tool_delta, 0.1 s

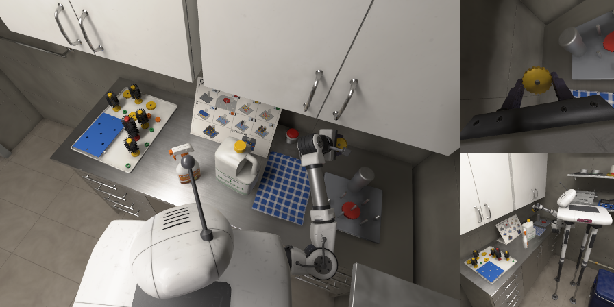R 443 827 565, 73 56 39, -3 59 -81, 54. Base. Camera 1124, 2 85 53, 100 -3 0

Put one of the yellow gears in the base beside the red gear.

R486524530485492510490
